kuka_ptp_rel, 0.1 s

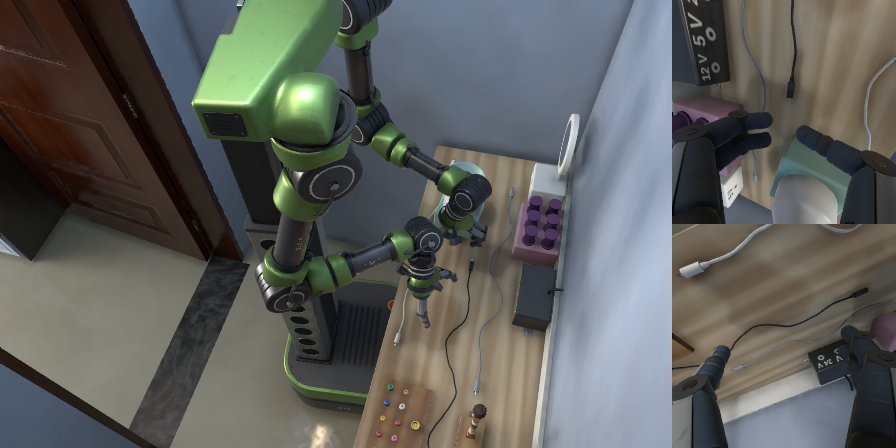R joints -31 -27 117 -29 -105 -33, 307 -163 956, 33 7 -94, 37 91 20, 122, tips 0 -70 146, 12 69 147, -12 69 147. L joints -33 -6 96 8 -109 27, 376 38 923, 34 -3 -94, -93 12 -34, 23, tips 0 20 129, 12 -19 131, -12 -19 131. Torso joints 828. Base. Camera 282 -830 2318, -17 53 -83, 98 16 -10

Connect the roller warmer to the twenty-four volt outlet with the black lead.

R: PTP_REL {A1 1.70, A2 -0.04, A3 0.11, A4 0.23, A5 0.30, A6 -0.85}
L: PTP_REL {A1 0.05, A2 1.00, A3 -2.11, A4 0.20, A5 0.40, A6 -0.18}
L: GRIP(22.9)
